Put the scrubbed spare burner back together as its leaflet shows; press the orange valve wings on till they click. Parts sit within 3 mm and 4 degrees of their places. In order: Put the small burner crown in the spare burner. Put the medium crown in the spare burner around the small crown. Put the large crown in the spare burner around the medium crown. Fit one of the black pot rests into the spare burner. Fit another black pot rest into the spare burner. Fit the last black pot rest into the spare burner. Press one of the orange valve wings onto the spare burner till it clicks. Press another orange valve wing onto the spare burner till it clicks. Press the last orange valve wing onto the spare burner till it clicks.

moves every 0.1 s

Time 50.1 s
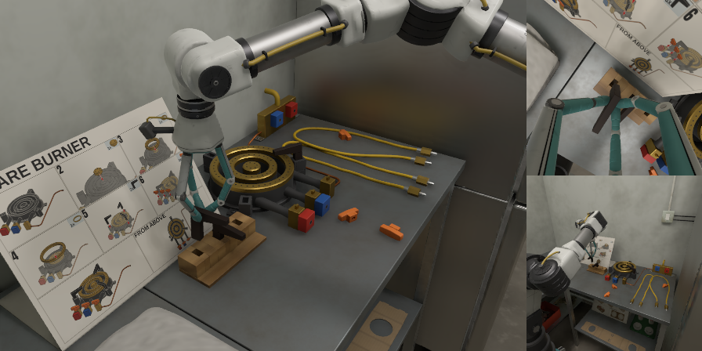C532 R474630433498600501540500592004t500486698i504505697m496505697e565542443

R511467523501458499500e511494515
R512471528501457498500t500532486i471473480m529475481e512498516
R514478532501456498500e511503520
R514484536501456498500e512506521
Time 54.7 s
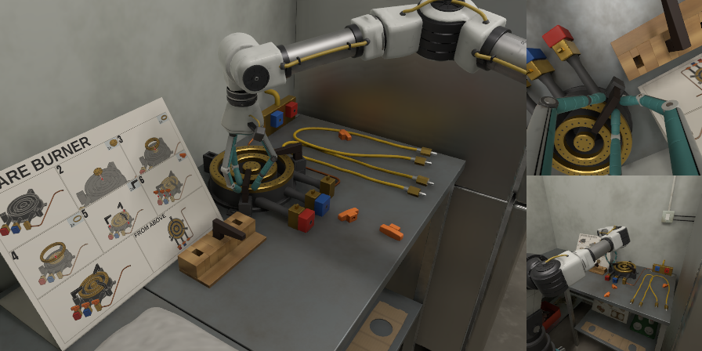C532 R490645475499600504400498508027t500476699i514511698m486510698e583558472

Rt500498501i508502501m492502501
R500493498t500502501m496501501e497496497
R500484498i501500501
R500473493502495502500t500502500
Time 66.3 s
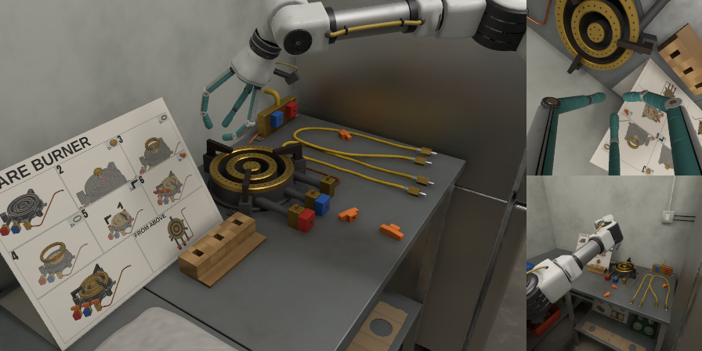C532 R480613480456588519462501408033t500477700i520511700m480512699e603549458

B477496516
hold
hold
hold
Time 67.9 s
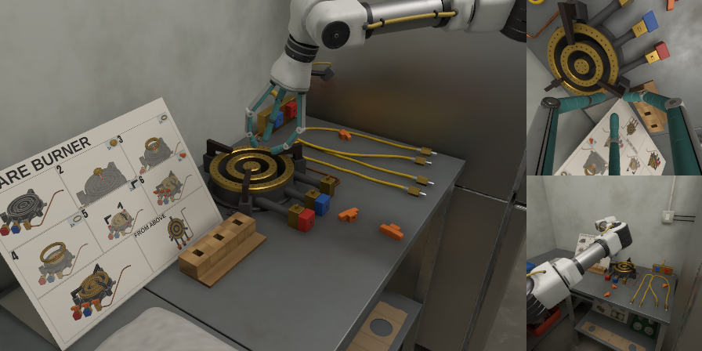C532 R505620475472596508493506400033t500477700i520511700m480512699e617548464

R564531500496476484500
R563533500495476484500e525513519
R562534500495476485500
R560537499494476486500
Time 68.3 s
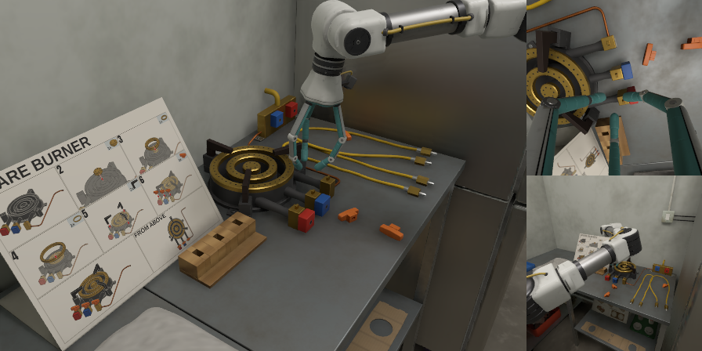C532 R527632475488599497522500402033t500477700i520511700m480512699e627552471

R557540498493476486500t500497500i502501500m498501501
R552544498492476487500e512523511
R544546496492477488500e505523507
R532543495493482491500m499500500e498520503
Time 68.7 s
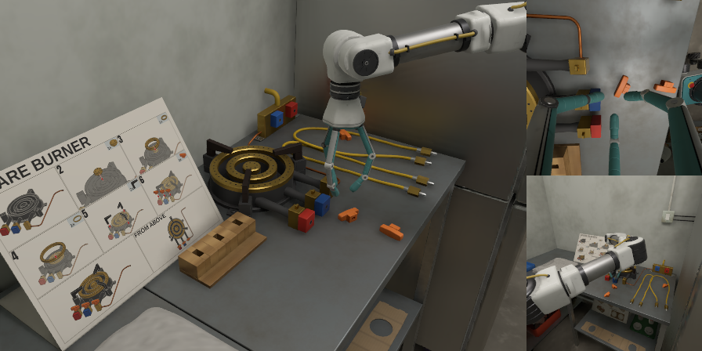C532 R545648474505599487546486412037t500475700i522512700m479513700e633559476

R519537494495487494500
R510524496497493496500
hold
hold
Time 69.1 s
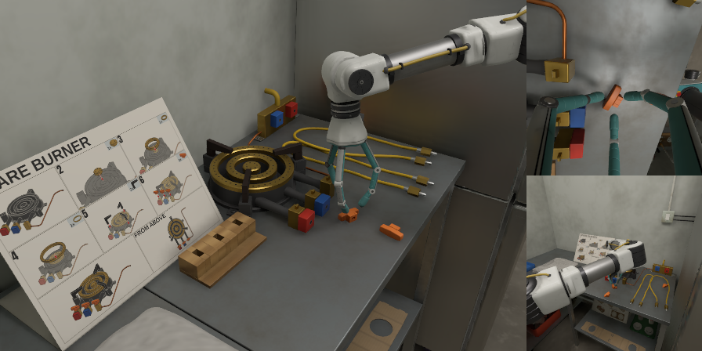C532 R549656473510598484553481417038t500474700i522512700m478513700e632563476

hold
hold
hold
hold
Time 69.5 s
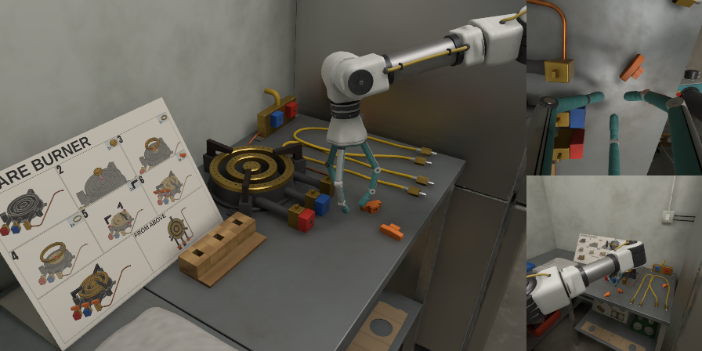C532 R549656473510598484553481417038t500474700i522512700m478513700e632563476

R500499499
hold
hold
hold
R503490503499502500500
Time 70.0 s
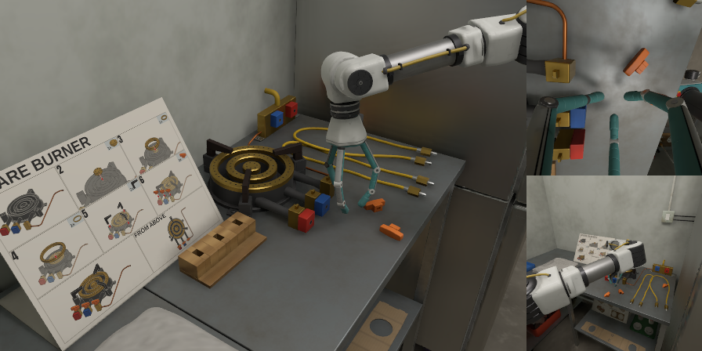C532 R549656473510598484553481417038t500474700i522512700m478513700e631563476

R506483508498504499500
R518481517496507498500
R529486524494509497500
R537495527493511497500
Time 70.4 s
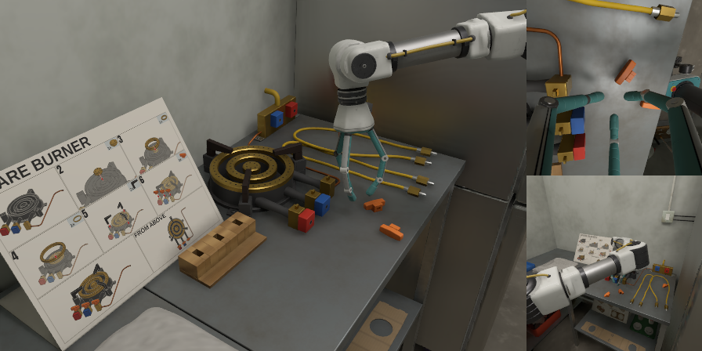C532 R555651479511597478545475414038t500474700i522512700m478513700e636563478

R537504524494510497500
R529513514495508497500
R519516506
R510513500
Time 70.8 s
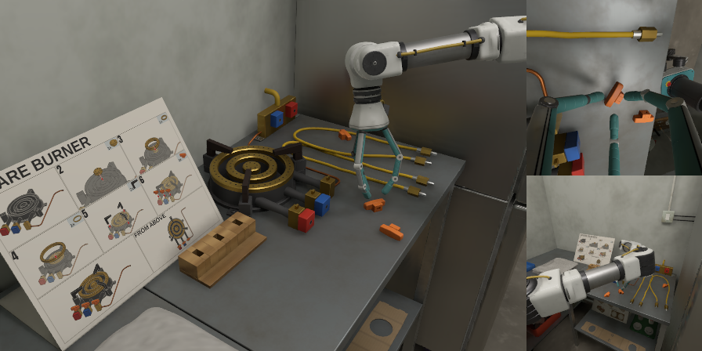C532 R564655483511595472537469412038t500474700i522512700m478513700e644566481

hold
hold
hold
hold
R501504497e499507501
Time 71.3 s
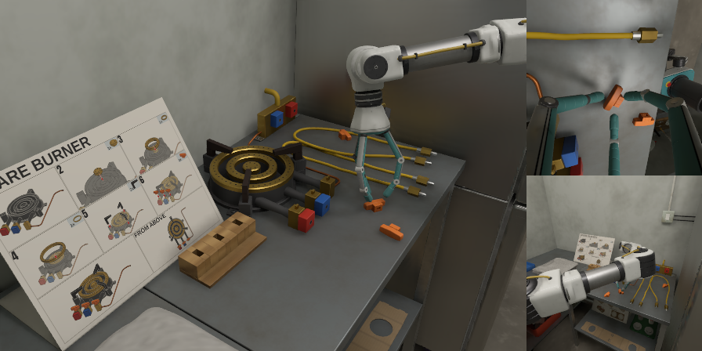C532 R565656483512595472537469412038t500474700i522512700m478513700e644566481

R502509495e499511502
R503513495e499509501
R502510495t500504500i497498500m503498500e499508501
R502507495t500506500i495497500m505497500e498506500
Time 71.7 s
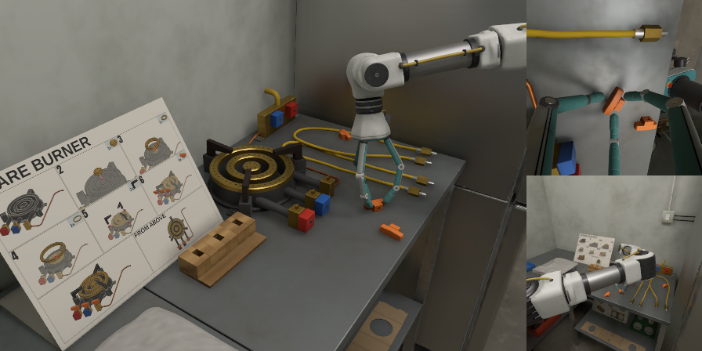C532 R566660482512595472537469412034t500477700i520511700m479512700e645569482

Rt500506500i495497500m505497500e498505500
Rt500506500i495497500m505497500
R501500498t500506500i495497500m505497500
Rt500506500i499500500m502499500
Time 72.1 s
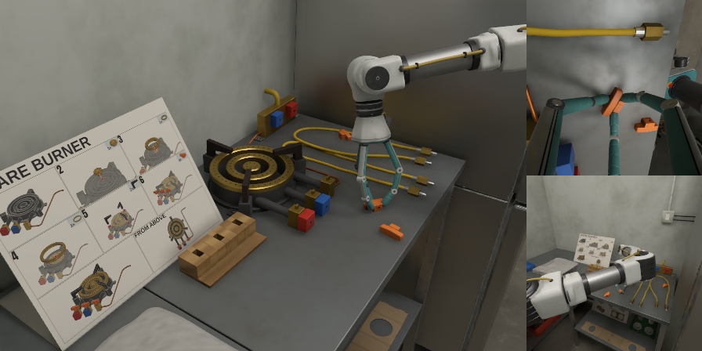C532 R566661482512595472537469412023t500484700i516509700m484509700e645569482

Rt500505498i493496497m508496497
Rt500515494i479488491m521488491
Rt500524489i467481484m532481484
Rt500526489i464480482m535480482
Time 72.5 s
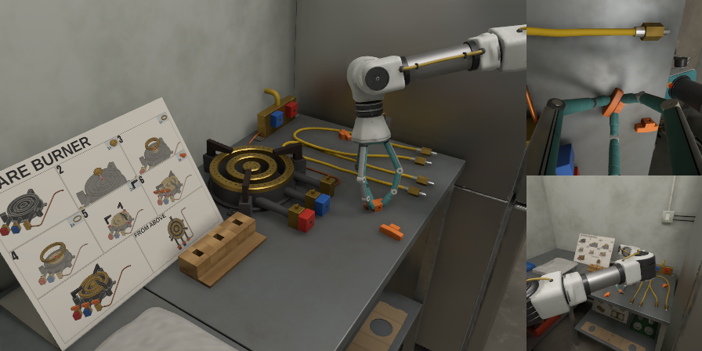C532 R566661482512595472537469412018t500487698i514508699m485508699e645569482

hold
hold
R499488497503499504500
R496479495506498509500
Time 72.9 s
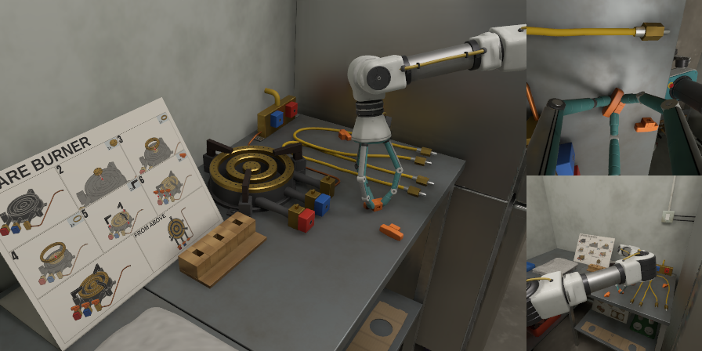C532 R566661482511595472537470412018t500487698i514508699m485509699e646569482

R489472490513495518500
R481472485518492526500
R473475480523489531500
R469478477525489532500e537503505
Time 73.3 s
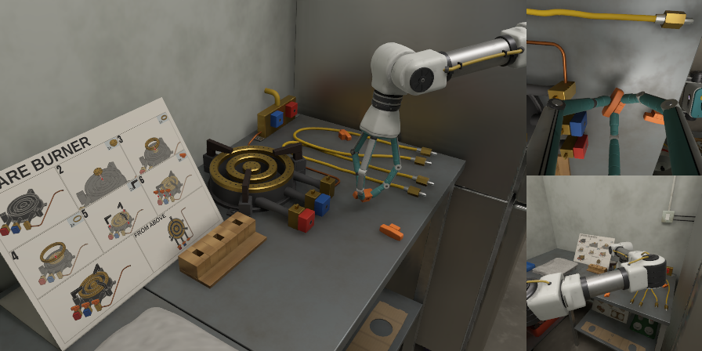C532 R557652479484598495550504413018t500487698i514508699m485509699e659567484

R468481477525489530500e526505503
R469485477525490528500
R471488478524491525500
R472490480524492523500
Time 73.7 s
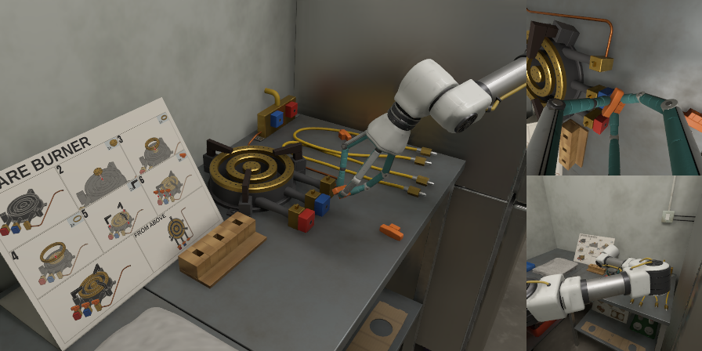C532 R544647474454587519552543426018t500487698i514508699m485509699e665569485

R472491481524493521500t500523491m536481482
R472492482525494521500
R470494481526494521500
R469495480528495521500i464481482
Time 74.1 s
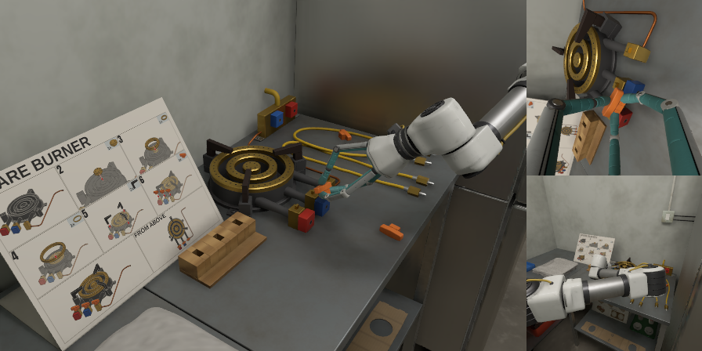C532 R533644470435566538543573447018t500487698i515508699m486509699e660576485

R467498480530496521500
R467501480530497520500e454530489
R474509484525498517500
R482514488519499513500
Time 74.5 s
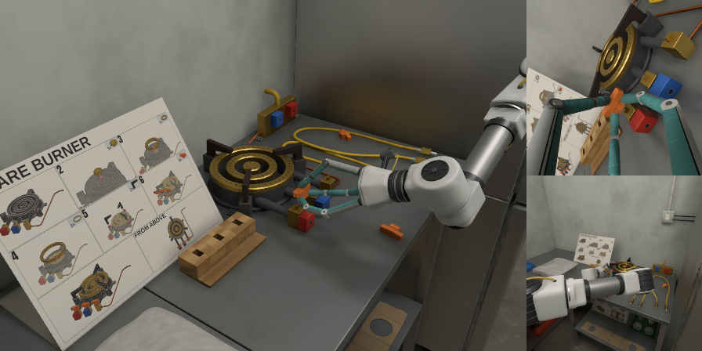C532 R522644465423537552527593475018t500487698i514508699m486509699e645585482

R491512493512499508500
hold
R500501498i464482482
hold
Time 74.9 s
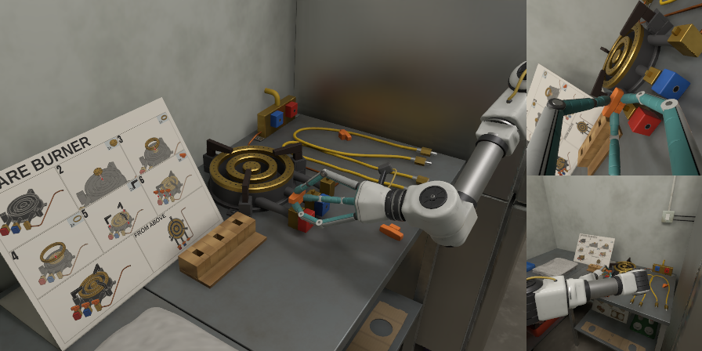C532 R521646464421528554522596482018t500488698i514509699m486509699e641590480

hold
hold
R500500498501501501500
R500502498503501502500
R500504497503501502500
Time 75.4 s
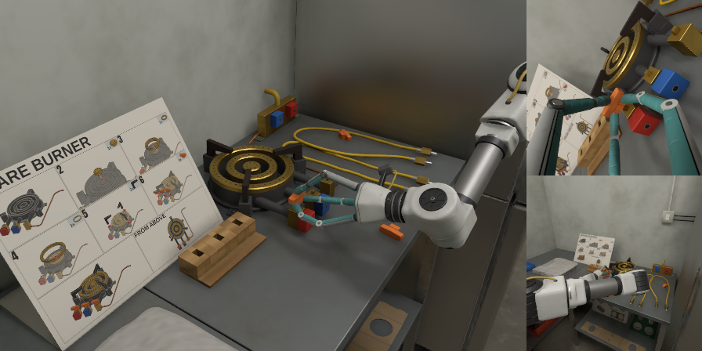C532 R521646464421527555521596483018t500488698i514509699m486509699e640591479

R500505498
R501505498
R501504499
hold
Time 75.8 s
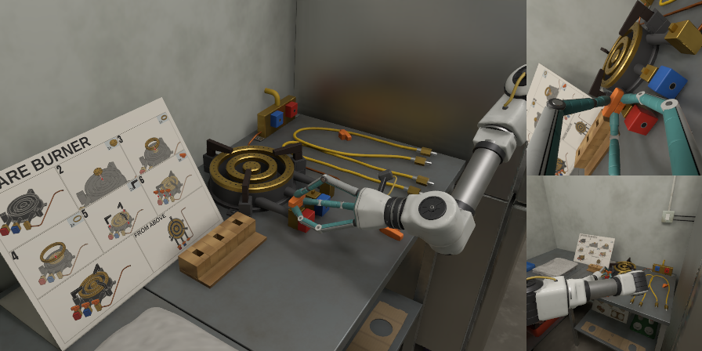C532 R521648464421525556520597484018t500488698i514509699m486509699e639593479

R500501499
Rt500522491i463483482m536482482
hold
hold
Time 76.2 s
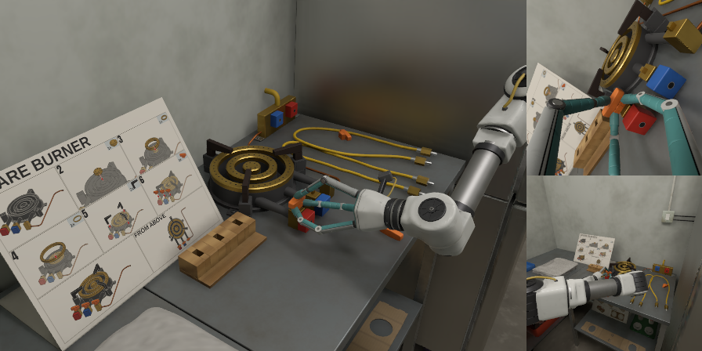C532 R521649464421525556520597485018t500488698i514509699m485509699e639593479

R500504499
R500510499
R500514498
R501517498
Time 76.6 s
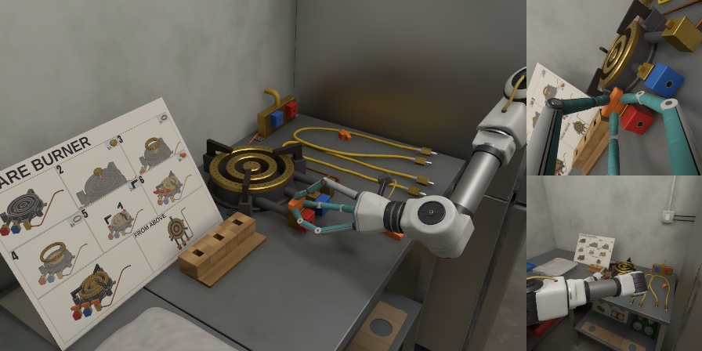C532 R521650464421525556519597485018t500485698i514507699m486507699e638594478

R500521499t500525491i463486483m536485483
R500524499e497507497
R500523499t500530488i466486484m533485484
R499519500
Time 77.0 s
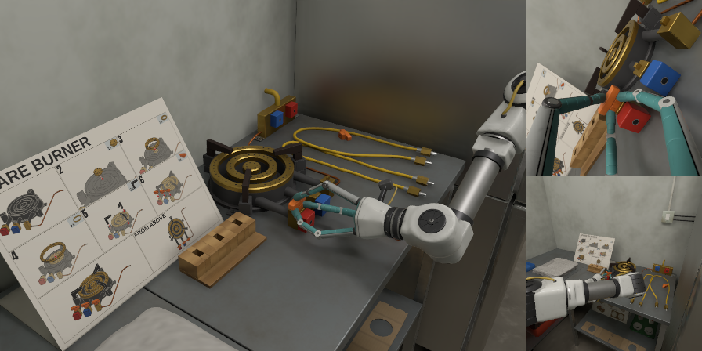C532 R521652464420522556517597486020t500480699i515501698m486502698e637596477

R499511500
R499502500
R499494500
R499489500
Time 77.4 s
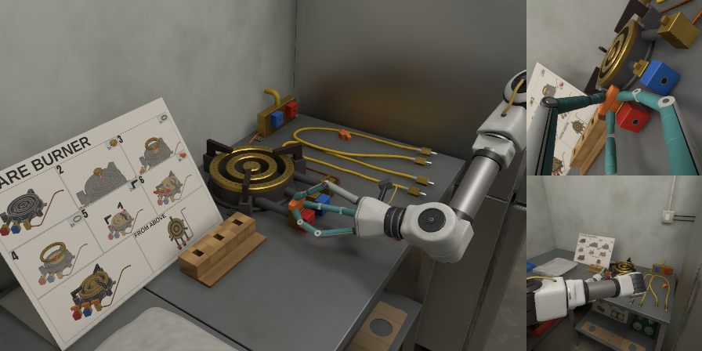C532 R521652464421524556519597485020t500480698i514501698m486501698e638595478

R500488499
R500490499t500528491i467484484m533484484
hold
hold
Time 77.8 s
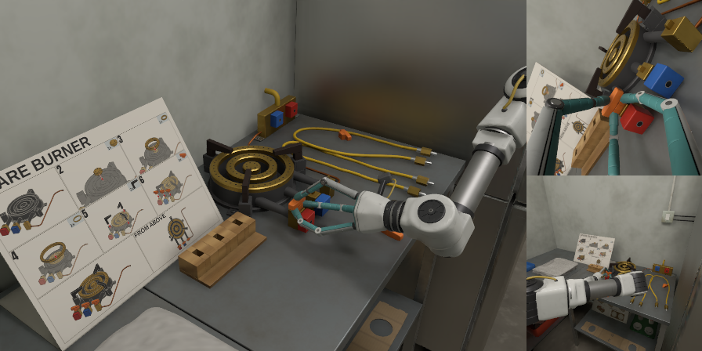C532 R521650464421526556521597484018t500487698i514507699m486508699e639594478

hold
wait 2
R500497499t500511496i483488493m517488493
R500499499t500499500i500499500m500499500
Ri501500500m499500500
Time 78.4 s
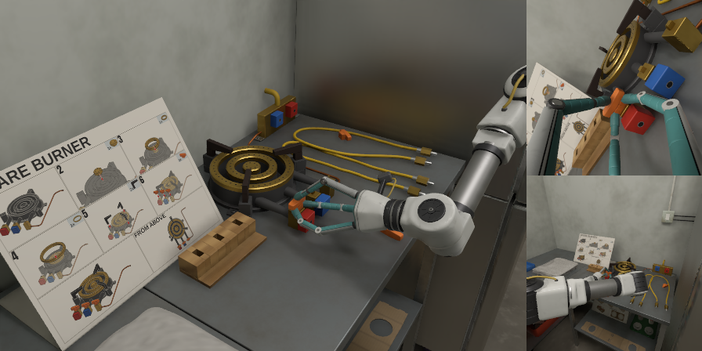C532 R521649464421526555520597484019t500488698i515510699m485510699e639593479

Rt500498500m499499500
Rt500497500i501499500m499499500
Rt500497500i502499500m498499500
Rt500492501i506501500m494501500
Rt500492501i507502500m493502500
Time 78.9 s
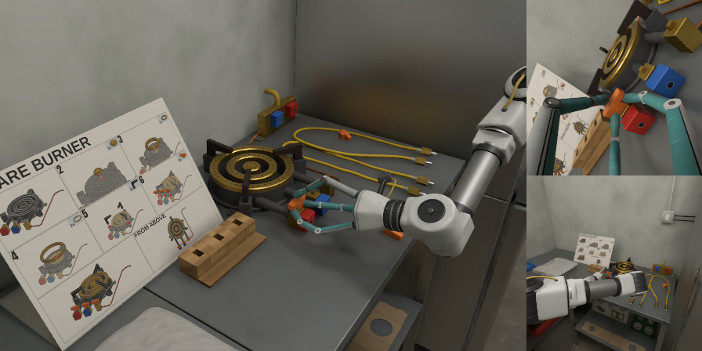C532 R520649464421525556520597485028t500482698i518511699m482512699e639594478

R501500498t500493501i506502500m493502500
Ri501501500m499501500
Rt500498501i499500500m501500500
hold
hold
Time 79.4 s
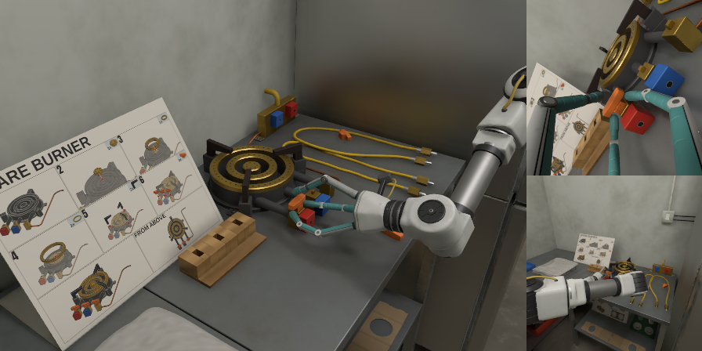C532 R520650464421525556520597485039t500475699i523513699m477513699e639594478

R508494494499500500500
R515489489496501501500
R520485486486505502500e511494505
R520485487475510503500
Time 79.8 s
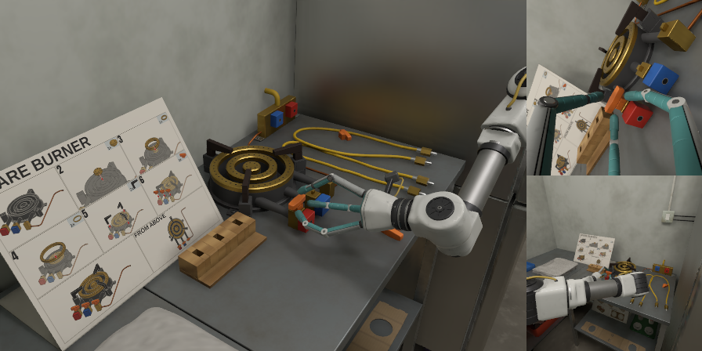C532 R524647462421528555519596479039t500475700i523513699m478513699e641593479

R519486488467515504500
R520487489463519504500
R521489490463521504500
R522490491463523504500e509495503
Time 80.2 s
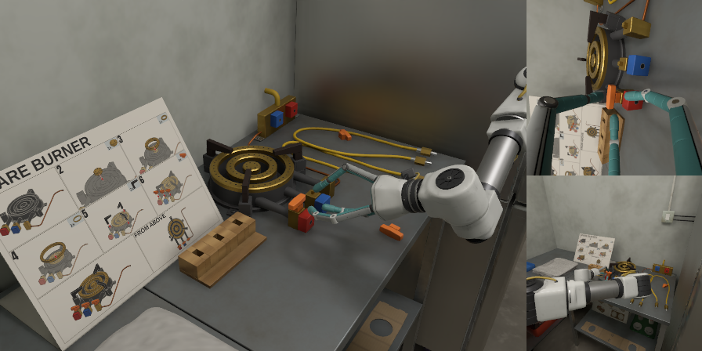C532 R530645459429544555509583445039t500475700i522513699m478513699e644592481

R523492493464525504500e508494503
R523493494466527503500
R523495494467529503500
R523496495468530502500
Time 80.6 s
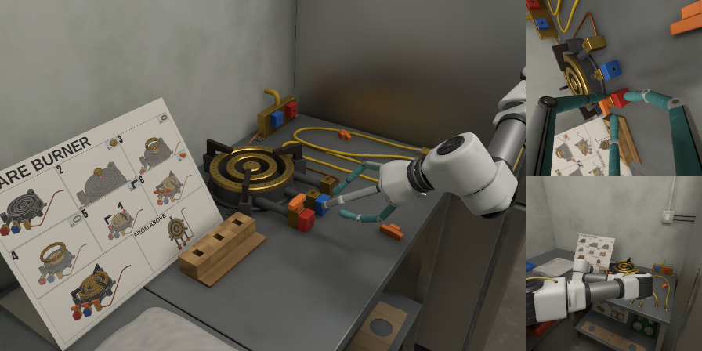C532 R540644456444565551480549415039t500475700i522513699m478513699e646590481

R523497496470532502500
R523498497472533501500
R522499498473535500500
R522500499475536499500e502495501
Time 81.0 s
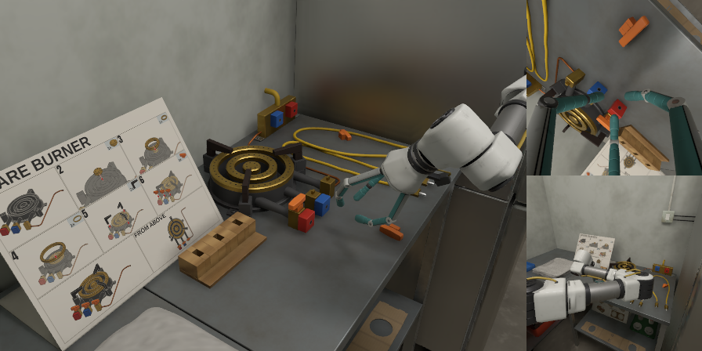C532 R548645455460581544447518417039t500475700i522513699m478513699e647590482

R522501500477538498500
R522502500479539498500
R521503500480540497500
R521505501482540496500
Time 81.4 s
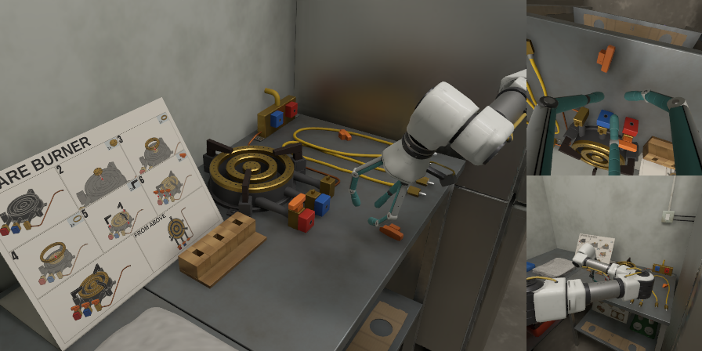C532 R557647455479592534416501446039t500475700i522513699m478513699e647589482

R521506501484541494500
R520508501486541493500e499500500
R519510502489541493500e497498499
R517512503491540492500e497492500
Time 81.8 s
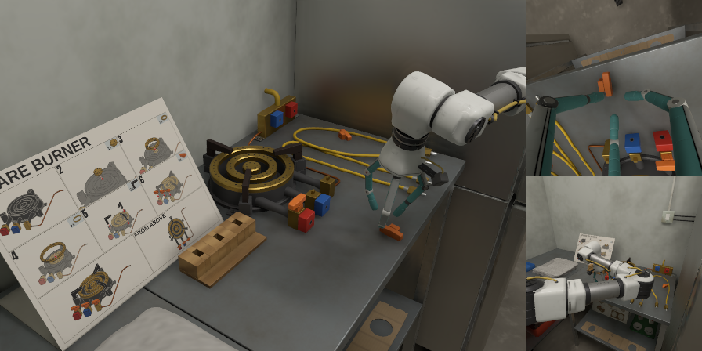C532 R564650455497597524401501485039t500475700i522513699m478513699e646589481

R513515503494534493500e497494500
R508516503496526494500
R504512501498515496500
R502506500499507498500
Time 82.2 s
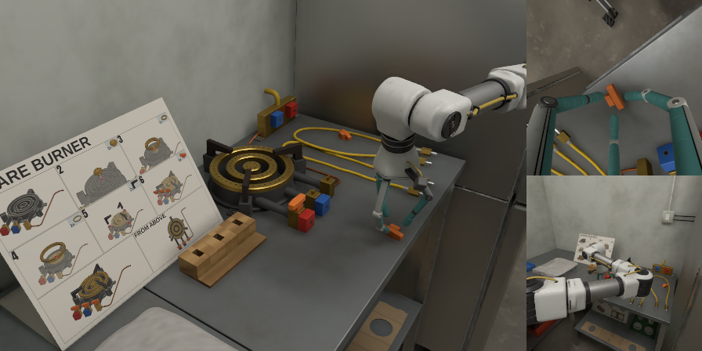C532 R569655456512598515403509522039t500475700i522513699m478513699e644588481

hold
hold
hold
R501504500500500501500
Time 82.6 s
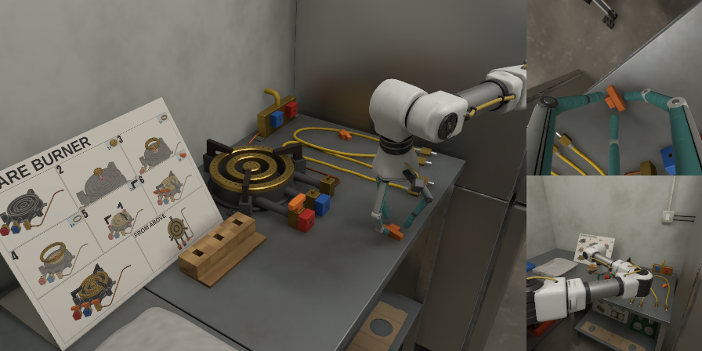C532 R569656456514598514404510526039t500475700i522513699m478513699e644588481

R501509501
R502512501
R502511501t500503500i498499500m502499500
R502508500t500505500i496498500m504497500
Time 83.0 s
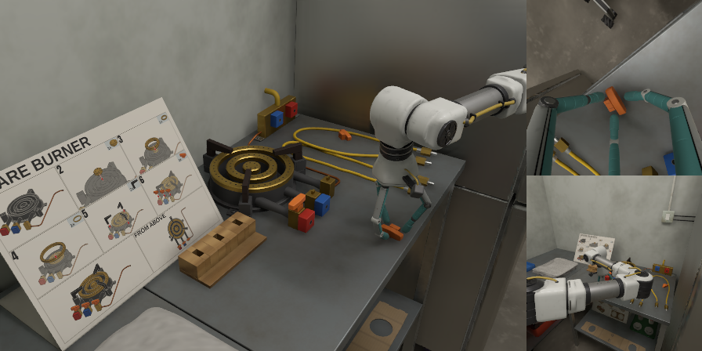C532 R570660456513598514404509526038t500475700i522513699m478513699e645590481

Rt500505500i496498500
R501501499t500505500i496498500m504497500
Rt500505500i496498500m504498500
Rt500505500i496498500m504498500
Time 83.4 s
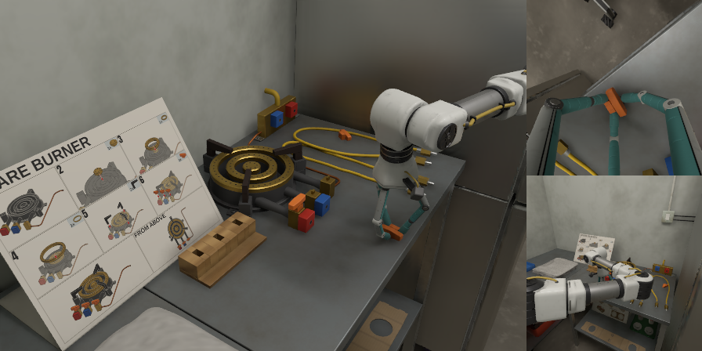C532 R570661456513598514404509526025t500482700i516510699m483510700e646590481

R500499499t500500499i496498500m501500500
Rt500499500i496498500
Ri496497500
Rt500504499i496497499m506496498
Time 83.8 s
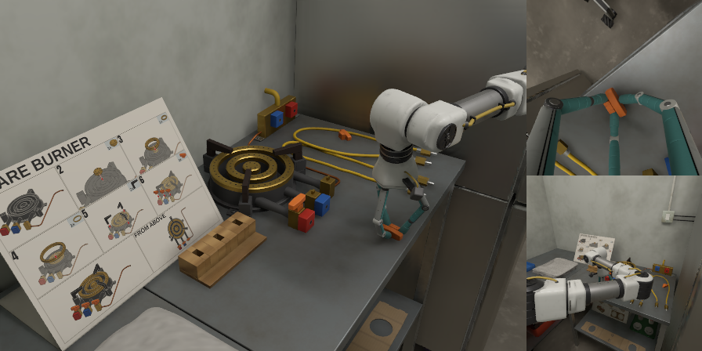C532 R570661456513598514404509526023t500481700i513507700m483510700e646590481

Rt500512496i488493495m514491495
Rt500515495i483491493m519489493
Rt500516495i480489491m521488492
R500494499501502502500t500518493i477487489m524486489
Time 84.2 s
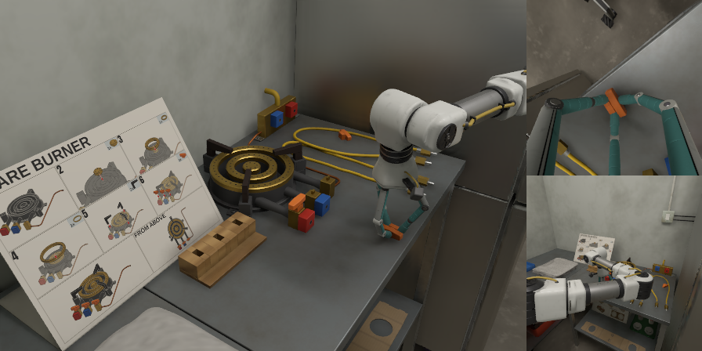C532 R570661456513598514404509526019t500484699i512507699m485510699e646591481

R500486499503505505500
R496479501507510511500t500517494m524485490
R491477503510516519500m523485490
R486478506512520525500
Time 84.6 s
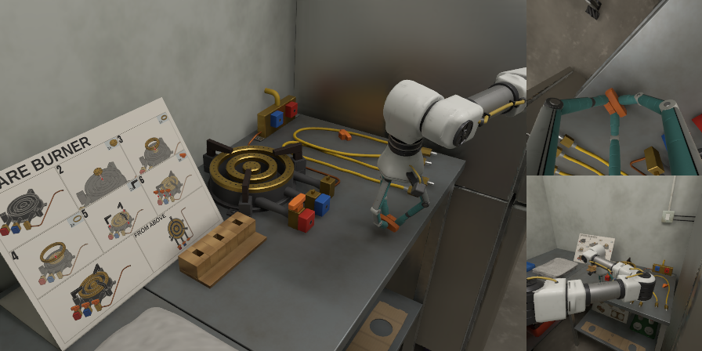C532 R567655458501598521408493538018t500484698i511507699m485510699e648589482

R482481508513523529500
R480483510511524532500
R479486510509523533500e521507503
R478488511507522535500
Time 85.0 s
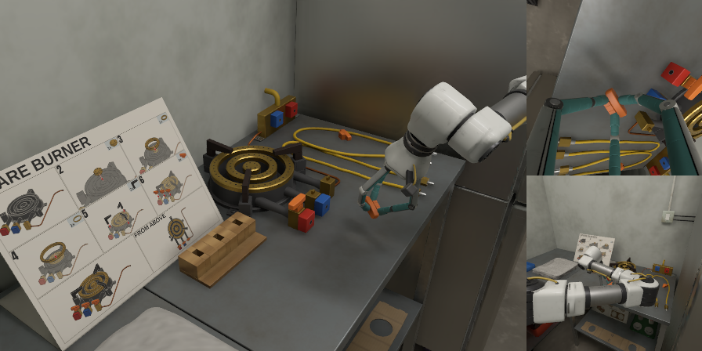C532 R559650463475590537431457558018t500484698i511507699m485510699e654591483

R478489511505521536500
R477490511503520537500t500518494i476486489m525484489
R476492512502519537500t500516495i478487490m524485490
R476493512500517538500t500519494i474485488m527483488
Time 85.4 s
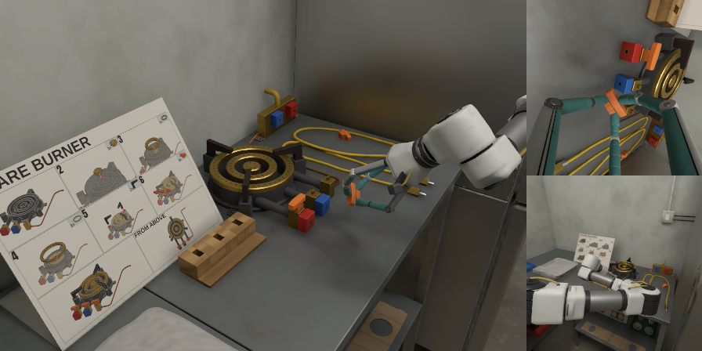C532 R550646468453575547464435567018t500484698i511507699m485510699e660597483

R475494512499515539500t500522492i471483485m530481485
R475494513497513540500t500525490i468482483m533479483e518522496
R475496514496511541500e514522494
R474498514494509541500
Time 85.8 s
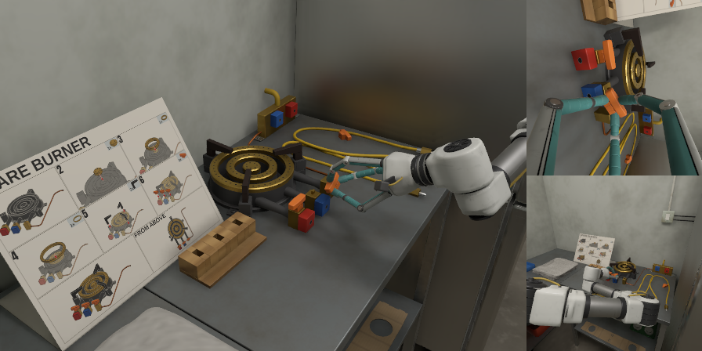C532 R539643474432546556513432572018t500485698i511507698m485509699e664605481

R474502513493506540500t500524491
R478507511494504536500
R485514506495502528500
R492514503497501519500
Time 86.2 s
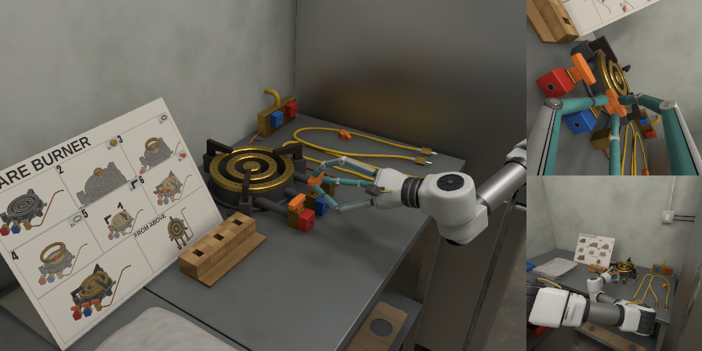C532 R531644478421522558541447575018t500485698i511507698m485509699e666614478

R497509500498500510500t500517495i477487490m525484489
Rt500516495i478487490m524485489
R500499499
Ri478488490
hold
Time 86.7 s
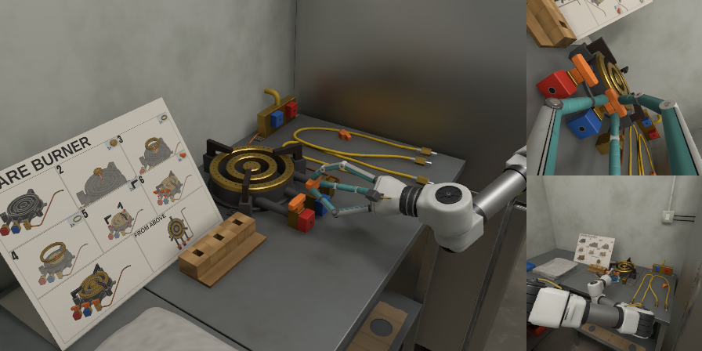C532 R531646478420518557543451575018t500484698i511507699m485509699e667617477

hold
R500500499501500502500e504506497
R501502499502500504500e505511495
R501505499502500504500
R501505499e505511495
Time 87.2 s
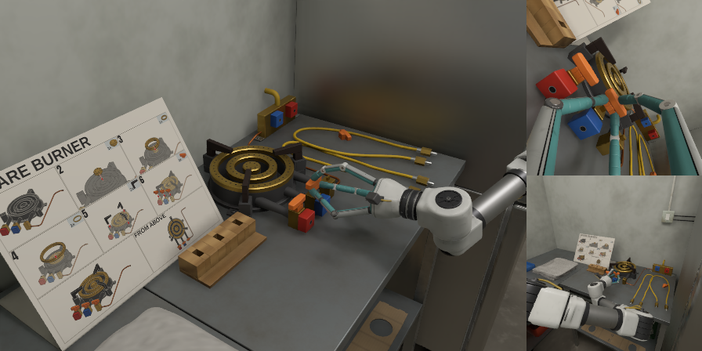C532 R531647478420514558545451575018t500484698i511507699m485509699e668620475

R500504499e504510495
R500505498e504510495
Re503506497
hold
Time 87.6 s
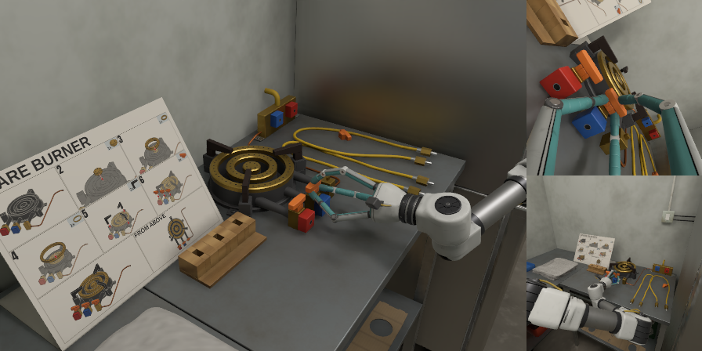C532 R531649478419514558545451575018t500484698i511507699m485509699e669623474

hold
hold
R501504499501501500500
R501510499e501511494
